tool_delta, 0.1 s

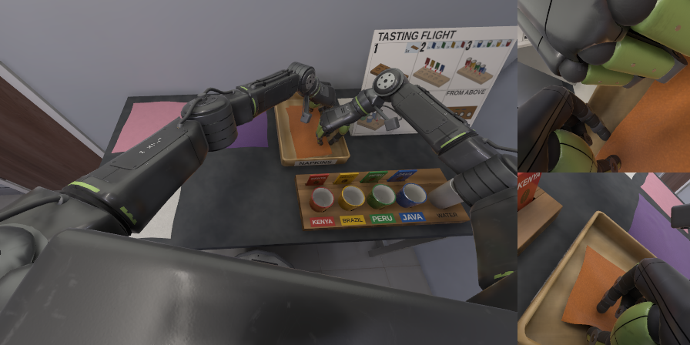R 221 511 408, 0 100 0, -100 0 -4, 8, tips 15 30 124, 16 63 125, 6 44 74, -10 41 66, -22 39 59. L 210 511 559, -2 89 45, -100 0 -4, 9, tips 15 -30 124, 16 -64 125, 7 -44 74, -10 -40 66, -21 -39 59. Base. Head 10 60. Camera 538, 0 87 50, 100 0 0

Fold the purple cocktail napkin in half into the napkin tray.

R500500498500500500501t500499500i499501500m500500500r500500500l501500499 L499499498500500500500t500500500i500500500m500500500r500500500l500500500 B500500500 E500500
